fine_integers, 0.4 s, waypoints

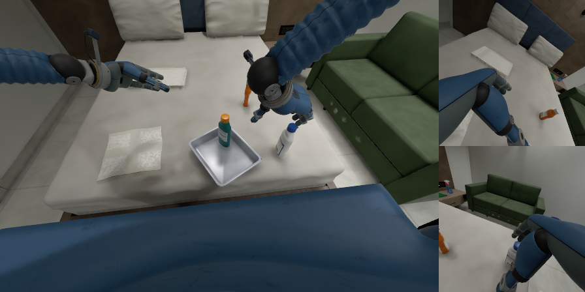R 549 -293 279, 33 0 -94, 7 -100 2, 144, tips 26 -10 198, 37 160 199, 7 160 199, -22 161 194. L 766 172 320, 11 -85 -52, -90 -30 31, 154, tips 26 17 196, 37 -167 199, 7 -168 200, -22 -169 194. Camera 92 -7 734, 58 -7 -81, -12 -99 0
54916,-29250,27860,30855,1108,5231,14436,2602,-1046,19806,3718,15987,19939,689,15974,19927,-2183,16069,19383,76568,17182,32002,19013,-11354,7716,15360,2642,1728,19639,3709,-16702,19851,703,-16764,19956,-2207,-16858,19365

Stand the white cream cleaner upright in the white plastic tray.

52409,-37831,22720,30579,-1866,4800,14377,2609,-1030,19811,3713,16011,19933,691,15979,19921,-2182,16093,19379,76568,17190,31994,19028,-11355,7724,15360,2641,1727,19639,3709,-16702,19851,703,-16764,19956,-2207,-16857,19365
